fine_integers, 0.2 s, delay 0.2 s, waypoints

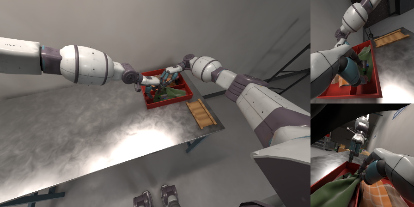R 717 -236 85, -35 53 -77, 5 83 55, 0, tips 21 53 151, 33 68 154, 5 68 154. L 632 -135 105, -5 -12 -99, -31 95 -10, 20, tips 22 -29 153, 23 -85 155, 9 -54 93. Base. Head -14 54. Camera 163 -18 673, 56 -14 -81, -25 -97 0
71731,-23563,8450,764,-26617,-8117,0,2131,5314,15083,3251,6798,15372,497,6775,15361,63238,-13544,10451,4772,-30348,1744,1965,2171,-2947,15325,2283,-8457,15452,867,-5448,9288,0,0,0,-2502,9512

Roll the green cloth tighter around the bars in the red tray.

71723,-23624,8531,707,-26481,-8233,0,2491,7705,13955,2937,5035,14596,601,5879,14924,62867,-14997,9951,3307,-30791,1624,1237,2182,-3256,15318,2287,-8356,15442,863,-5391,9302,1,-34,-2,-2481,9511
